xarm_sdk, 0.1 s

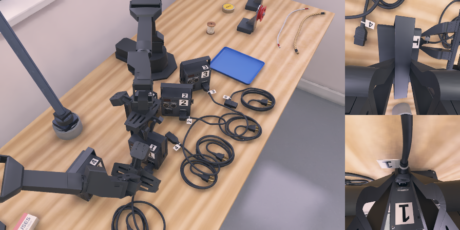R 364 -3 38, -12 67 -74, -99 -17 1, 25. L 323 64 127, 10 -17 -98, 8 -98 18, 17. Camera 700 -362 928, -34 53 -78, 84 54 0
right.set_servo_cartesian([364.3, -2.5, 37.8, 179.3, 42.7, -80.6])
right.set_gripper_position(328)
left.set_servo_cartesian([323.2, 64.2, 126.9, 169.6, -4.7, 5.8])
left.set_gripper_position(222)

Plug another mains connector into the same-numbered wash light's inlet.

right.set_servo_cartesian([366.1, -1.1, 37.1, 179.5, 42.5, -80.4])
right.set_gripper_position(199)
left.set_servo_cartesian([323.6, 65.0, 127.0, 169.7, -4.7, 6.0])
left.set_gripper_position(90)
